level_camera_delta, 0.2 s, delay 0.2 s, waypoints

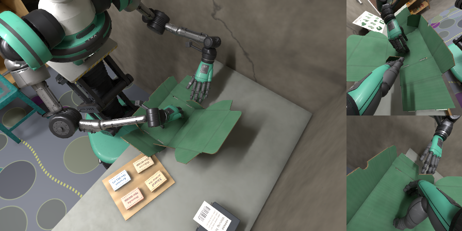R -9 938 484, 1 100 1, 65 -1 76, 78, tips 15 1 124, 21 93 126, 4 94 125, -12 94 122, -28 95 107. L 134 901 661, 3 100 7, 31 -7 95, 28, tips 55 -104 74, 27 -141 101, 5 -153 102, -18 -145 97, -39 -121 88. Base. Camera 1755, 1 88 48, 100 -1 0

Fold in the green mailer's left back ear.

R499514499501500501503t496500501i500500500m499505501r500500500l500500500 L467477624519497494501t500500500i500498497m500500500l499499498 B500500500
